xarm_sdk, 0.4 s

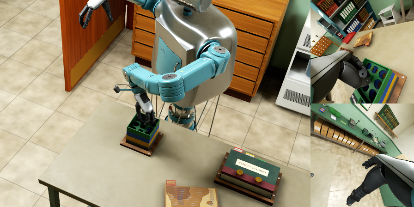R 469 -51 517, 0 0 -100, 100 0 0, 96, tips 15 -12 123, 21 106 124, 4 106 125. L 361 189 129, 0 0 -100, 23 -97 0, 25, tips 16 -27 124, 21 -67 125, 4 -67 125. Base. Camera 1111 1349 1530, -41 -60 -68, -86 50 9
right.set_servo_cartesian([469.3, -51.3, 516.9, -179.8, -0.1, 90.1])
right.set_gripper_position(850)
right.move_thumb(15.0, -12.0, 123.1)
right.move_index(21.2, 105.6, 124.3)
right.move_middle(4.0, 106.3, 125.3)
left.set_servo_cartesian([361.1, 189.2, 128.5, -179.8, -0.1, 13.3])
left.set_gripper_position(224)
left.move_thumb(16.3, -26.6, 124.3)
left.move_index(21.0, -66.6, 125.0)
left.move_middle(3.6, -67.2, 124.7)
base.move(0.0, 0.0, 0.0)

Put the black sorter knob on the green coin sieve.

right.set_servo_cartesian([469.8, -51.1, 516.7, -179.8, -0.1, 90.1])
left.set_servo_cartesian([359.8, 189.0, 128.7, -179.9, 0.0, 13.7])
left.set_gripper_position(251)
left.move_thumb(16.2, -24.5, 124.5)
left.move_index(21.1, -67.8, 125.1)
left.move_middle(3.6, -68.3, 124.8)
